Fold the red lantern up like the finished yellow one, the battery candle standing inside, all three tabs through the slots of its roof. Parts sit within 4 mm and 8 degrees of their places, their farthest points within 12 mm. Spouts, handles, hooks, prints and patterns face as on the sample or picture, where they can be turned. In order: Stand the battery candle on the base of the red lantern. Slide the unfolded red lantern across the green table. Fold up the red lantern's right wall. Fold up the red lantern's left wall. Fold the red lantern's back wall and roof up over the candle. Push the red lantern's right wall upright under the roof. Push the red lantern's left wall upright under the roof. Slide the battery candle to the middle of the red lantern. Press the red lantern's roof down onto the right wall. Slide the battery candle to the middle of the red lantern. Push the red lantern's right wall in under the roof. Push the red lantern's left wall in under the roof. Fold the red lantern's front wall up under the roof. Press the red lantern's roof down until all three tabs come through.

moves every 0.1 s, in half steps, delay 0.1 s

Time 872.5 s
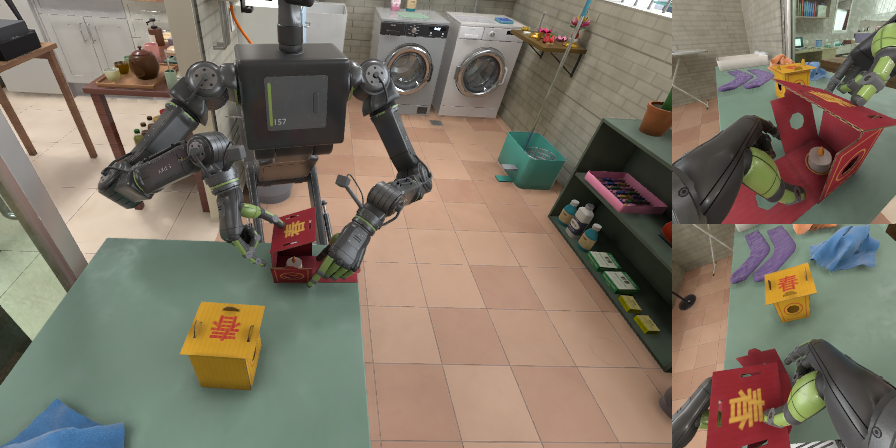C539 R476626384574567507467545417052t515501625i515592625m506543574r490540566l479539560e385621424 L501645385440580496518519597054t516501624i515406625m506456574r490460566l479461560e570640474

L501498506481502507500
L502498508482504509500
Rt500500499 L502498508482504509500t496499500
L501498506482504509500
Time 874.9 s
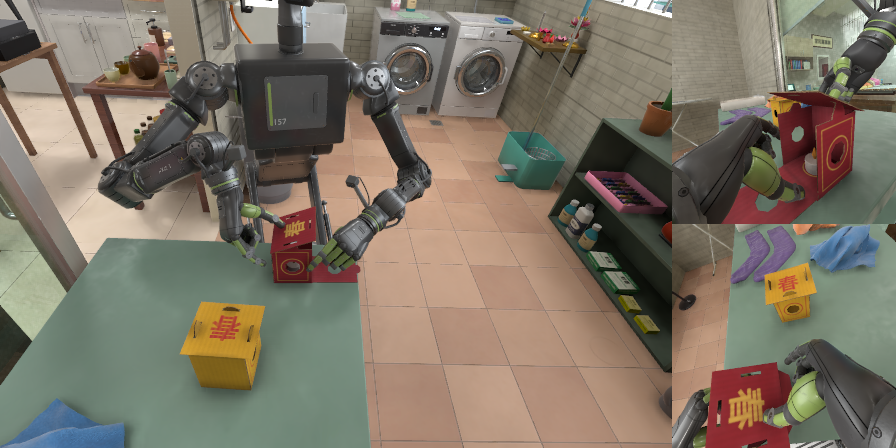C539 R476626384574567507467544417052t515501625i515592625m506543574r490540566l479539560e385621424 L501642388431568477520549585053t515499625i515406625m506456574r490460566l479461560e573643484

Lt495505498
R501502502
R501502502
R501502502
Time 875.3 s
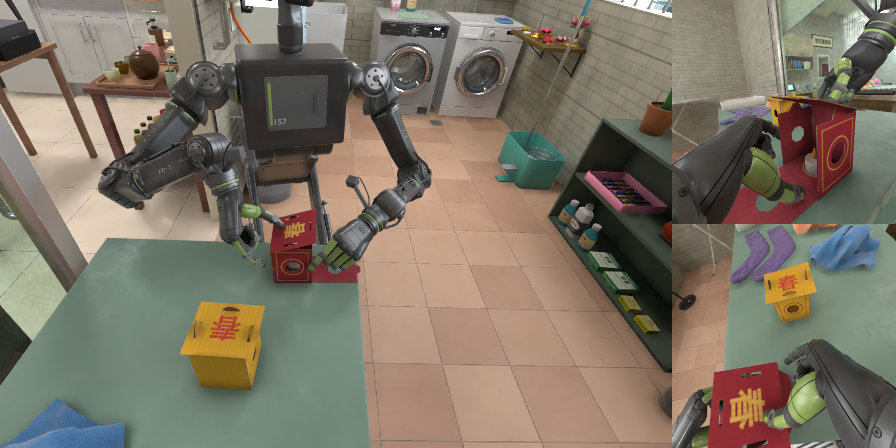C539 R476627384574567507467544417051t515501624i515592625m506543574r490540566l479539560e385621425 L501642388431568477520549585054t515500624i515406625m506456574r490460566l479461560e573643484

Lt495505499
hold
Rt499500501
hold
L500506500500500500500
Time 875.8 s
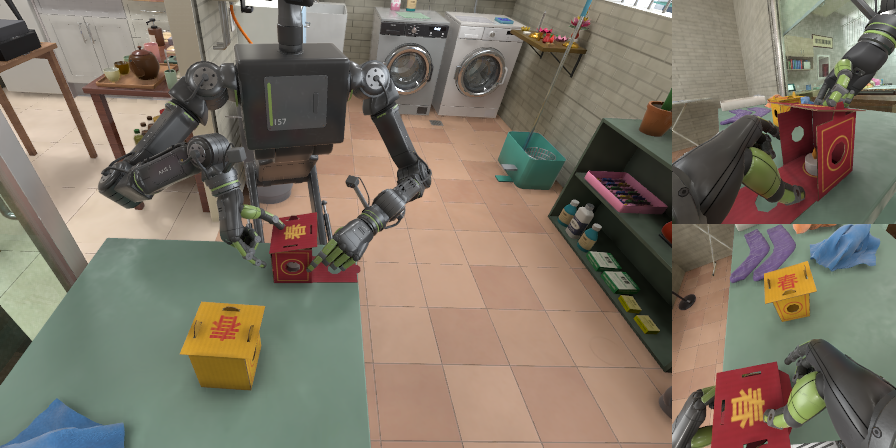C539 R476627384574567507467544417052t515501624i515592625m506543574r490540566l479539560e385621425 L501642388431568477520549585054t515500624i515406625m506456574r490460566l479461560e573643484

R501500502 L500506500503500501500
R501502502t499501500 L500508500506500499500
L499508498509500500500
L501508497511500499500
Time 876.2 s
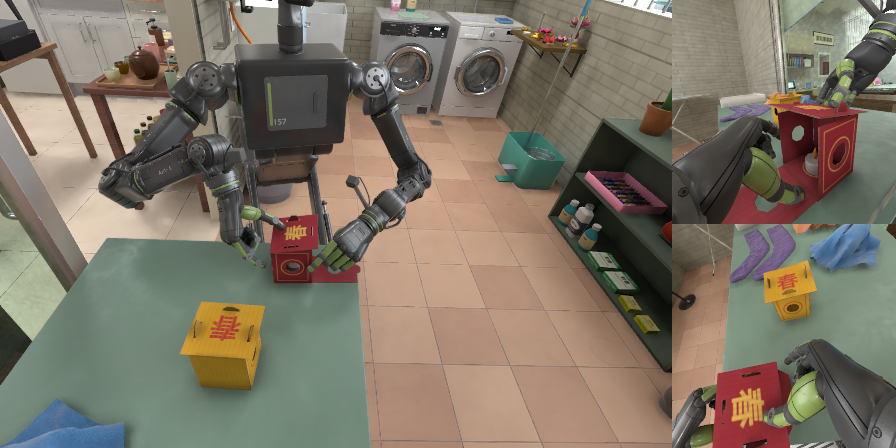C539 R476628384574567507467545417052t515501625i515592625m506543574r490540566l479539560e385621425 L501642387431569480520545587054t515500624i515406625m506456574r490460566l479461560e572643483

L502502499t495505498
L506492499503500501500
L521484497500500504500t495505499
L536478496502498508500t499502500
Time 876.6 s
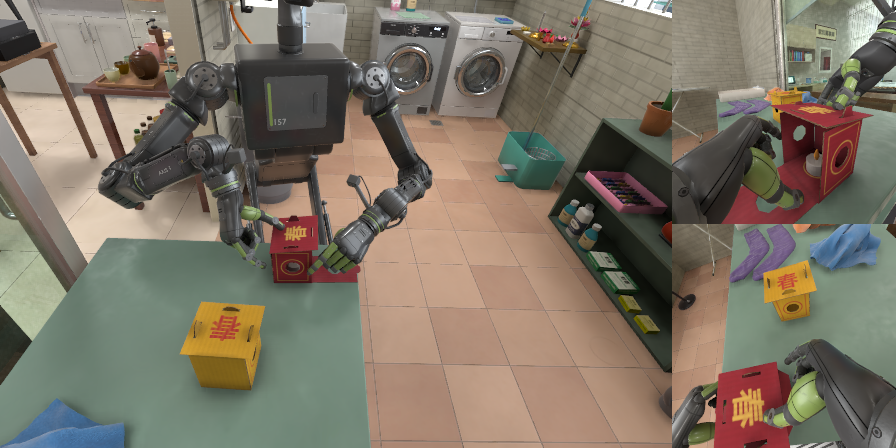C539 R476628384574567507467545417052t515501625i515592625m506543574r490540566l479539560e385622425 L503641386430569482519542588059t511505623i515406625m506456574r490460566l479461560e574642482

L553480494504498513500t503497501
R501498502 L568486493504498518500t504496501
L578492491504496522500t504496501
L581500489507494523500
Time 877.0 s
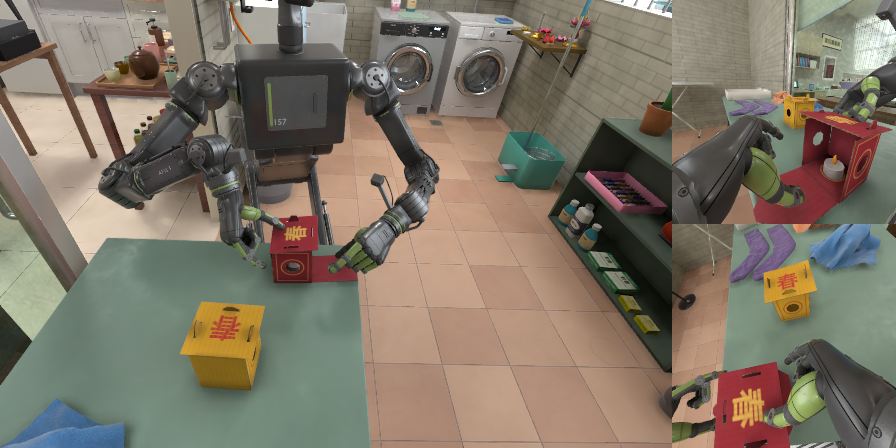C539 R476628384574567507467545417052t515501625i515592625m506543574r490540566l479539560e385621425 L517638384422560483512541590056t514502624i515406625m506456574r490460566l479461560e578639485

L579510488508494525500
R501498502 L571520490508496525500
L550528493506496522500
L531532496503496516500
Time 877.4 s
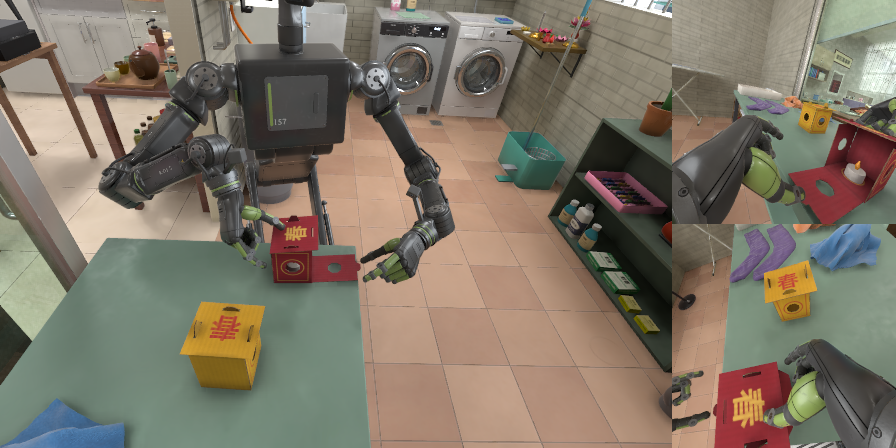C539 R476628384574567507467545417052t515501625i515592625m506543574r490540566l479539560e385621425 L532641382413546483501538593055t515501624i515406625m506456574r490460566l479461560e577641487

L508530498503498510500
Rt500502499 L493520499503500505500
L491508500501500502500
L496502502
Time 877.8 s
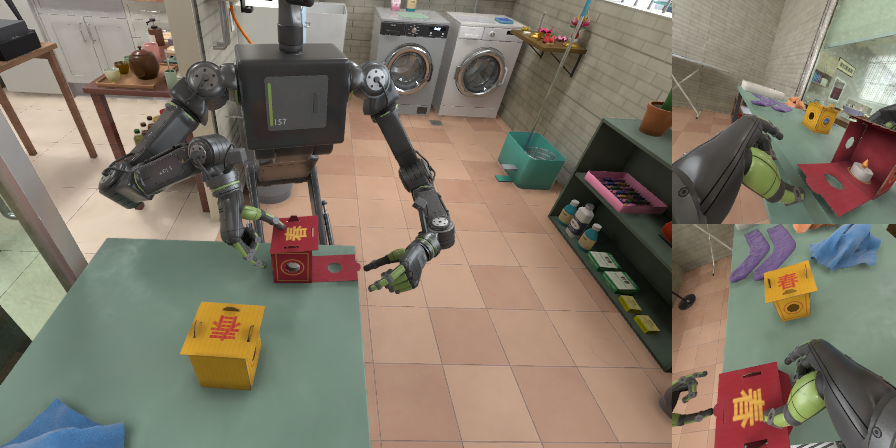C539 R476628384574567507467545417051t515502624i515592625m506543574r490540566l479539560e385621425 L532646381411541483499536593055t515501624i515406625m506456574r490460566l479461560e574644487

hold
hold
Rt499500500
hold
Rt499500501
R498498501
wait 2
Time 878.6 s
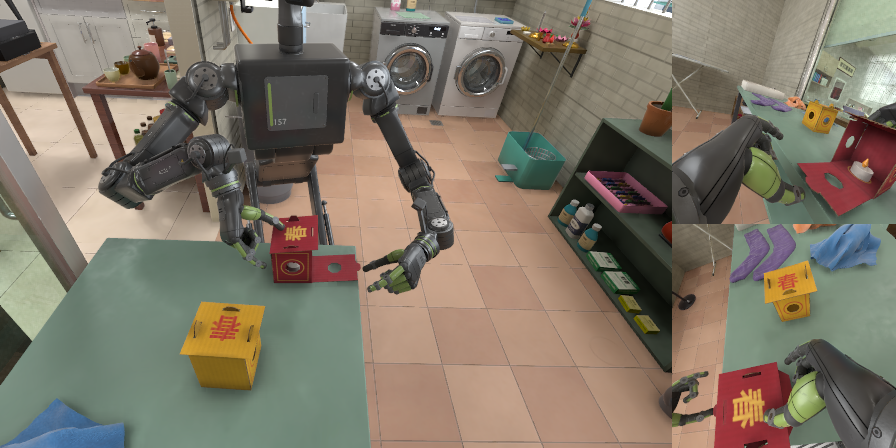C539 R476628384574567507467544417051t515501625i515592625m506543574r490540566l479539560e385621425 L532646381411541483499536593055t515501624i515406625m506456574r490460566l479461560e574644487

hold
L489498501
L481496498
L482490500
L487482502
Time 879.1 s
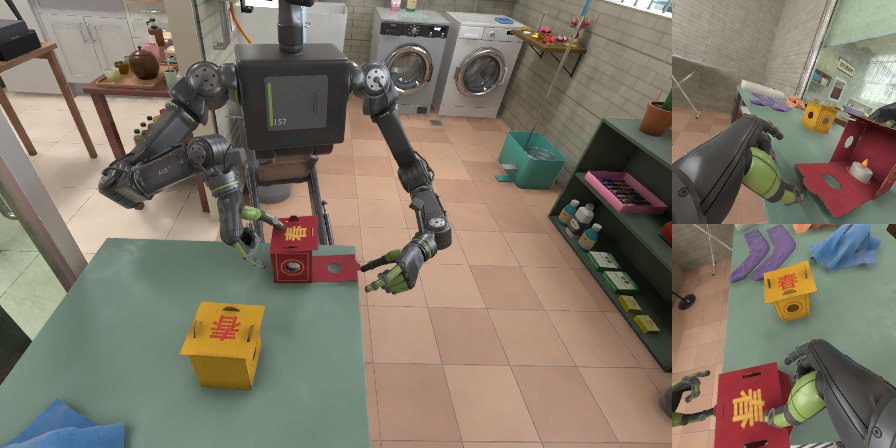C539 R476628384574567507467544417051t515501625i515592625m506543574r490540566l479539560e385621425 L530646381411542483499536593055t515501624i515406625m506456574r490460566l479461560e573644487

Rt500501500 L489478501
R499498503 L489476501
L486470503
L483464502499498498500
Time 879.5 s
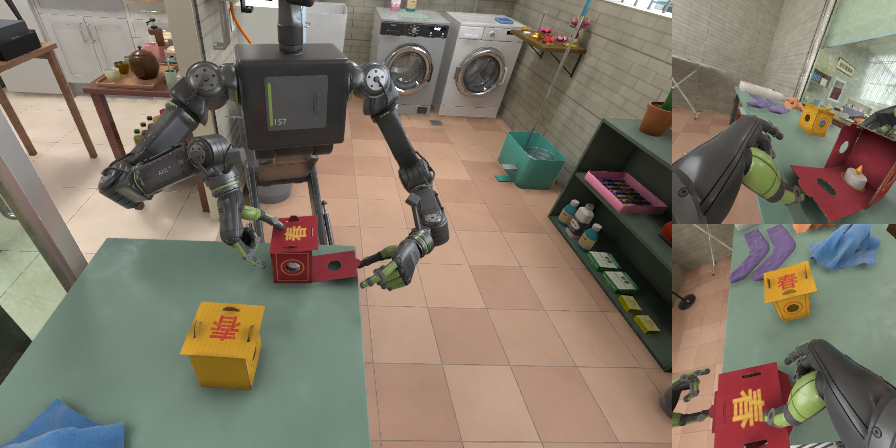C539 R476628384574567507467544417051t515502625i515592625m506543574r490540566l479539560e385621425 L527642381411541483499536593055t515501624i515406625m506456574r490460566l479461560e574643486

L479460502498498496500
L474460502497500495500
Rt500500499 L471462501497500495500
L471464501500498496500e515484486
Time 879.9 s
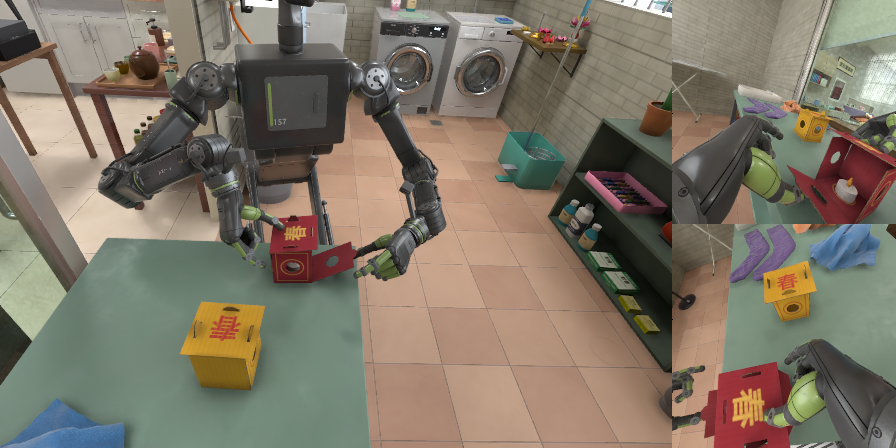C539 R476627384574567507467544417051t515502624i515592625m506543574r490540566l479539560e385621425 L522634381412544481499537593055t515501624i515406625m506456574r490460566l479461560e577640484

L470468502500498496500e514484487
L469472500497498495500e506488486
Rt500500501 L469478500
L470480502498500496500
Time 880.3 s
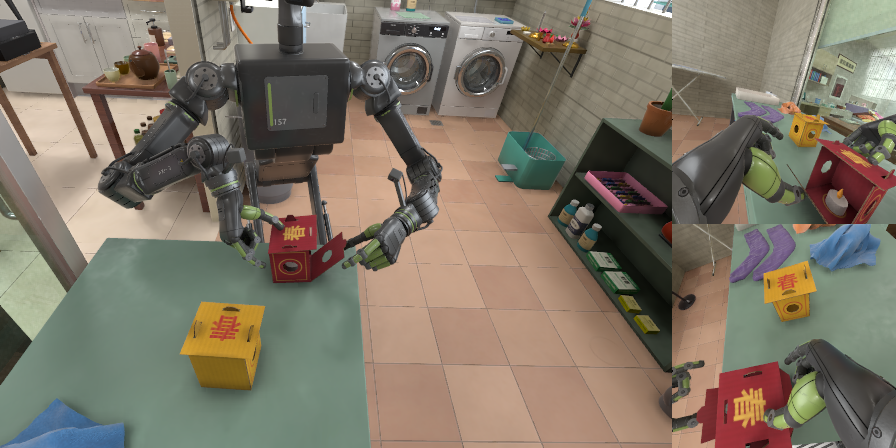C539 R476627384574567507467544417051t515501624i515592625m506543574r490540566l479539560e385621425 L515628380414547480499538592055t515501624i515406625m506456574r490460566l479461560e579638481

L470484502498500496500
L471486501498498496500
L474488502
L479492502499500498500
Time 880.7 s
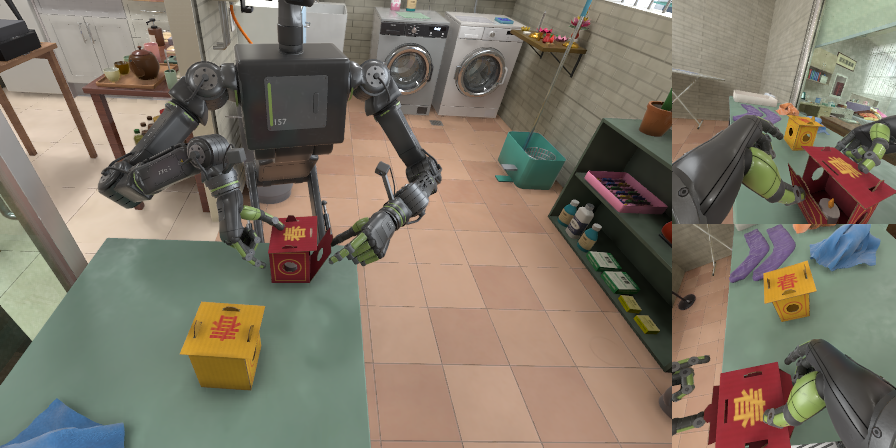C539 R475628384574567507467544417052t515501625i515592625m506543574r490540566l479539560e385621425 L509625380416549479499539592055t515501624i515406625m506456574r490460566l479461560e577638479

L483494502499500498500
L487496502
L492498502
hold
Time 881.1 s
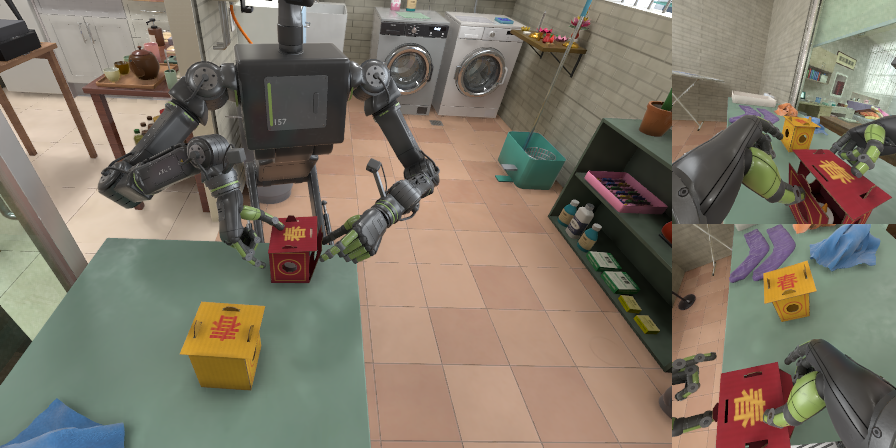C539 R475628384574567507467544417052t515501625i515592625m506543574r490540566l479539560e385621425 L505624380416550478500539592055t515501624i515406625m506456574r490460566l479461560e576638477

L501498502
hold
R501496502
R499496503
R498496501
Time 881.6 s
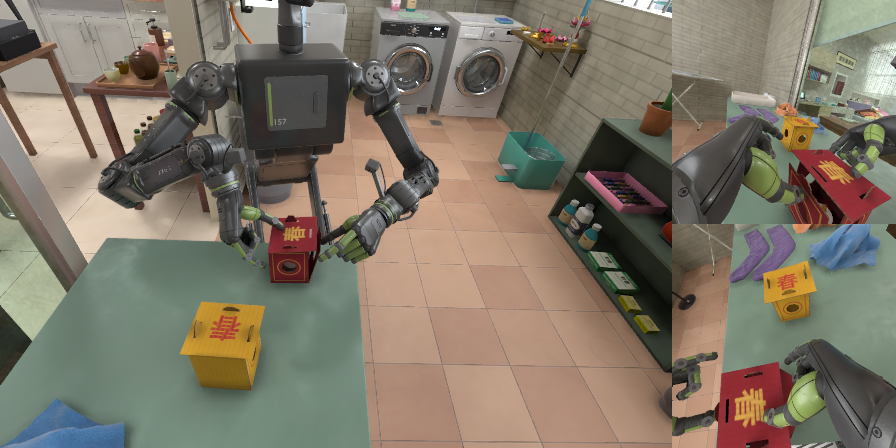C539 R476627384574567507467544417052t515501625i515592625m506543574r490540566l479539560e385621425 L505624380416550478500539592054t515501624i515406625m506456574r490460566l479461560e576638477

R496496502
hold
hold
hold
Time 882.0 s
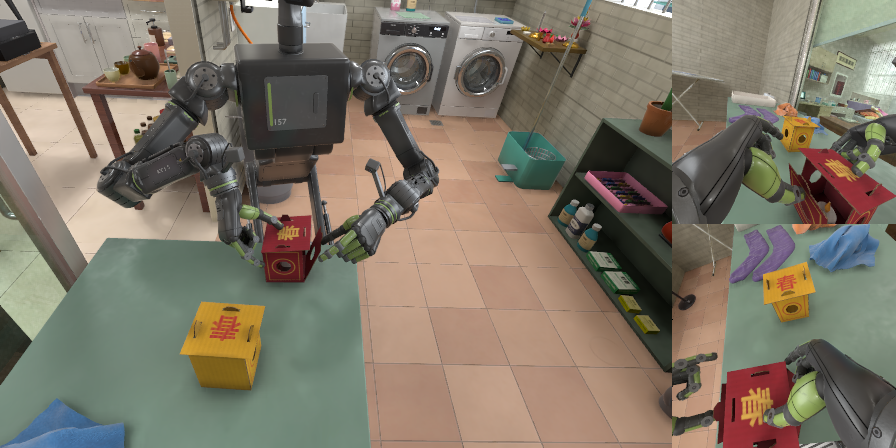C539 R475627384574567507467544417051t515501625i515592625m506543574r490540566l479539560e384621425 L505624380416550478500539592054t515501624i515406625m506456574r490460566l479461560e576638477

L505500502
L510502502
L513504503
L513502503
